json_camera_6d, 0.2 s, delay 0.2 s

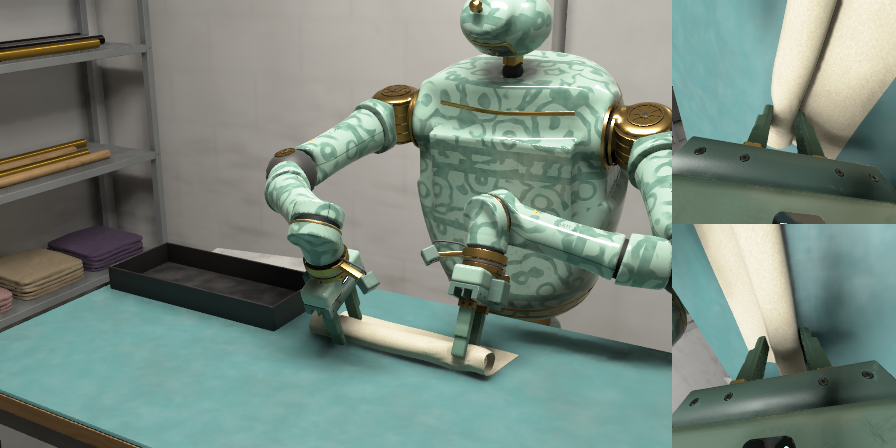R 17 164 1369, 22 77 59, -49 61 -62, 45. L 193 190 1272, -24 96 -15, 48 25 84, 30. Camera 604, -2 -95 -31
{"right": {"position": [0.017, 0.164, 1.369], "rotation": [0.845, 0.151, -0.513, -0.487, 0.614, -0.622], "gripper": 0.045}, "left": {"position": [0.193, 0.190, 1.272], "rotation": [-0.846, -0.126, 0.518, 0.478, 0.249, 0.842], "gripper": 0.030}}

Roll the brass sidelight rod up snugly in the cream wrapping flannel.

{"right": {"position": [0.018, 0.163, 1.371], "rotation": [0.846, 0.154, -0.511, -0.497, 0.577, -0.649], "gripper": 0.000}, "left": {"position": [0.193, 0.185, 1.272], "rotation": [-0.847, -0.134, 0.514, 0.472, 0.252, 0.845], "gripper": 0.042}}
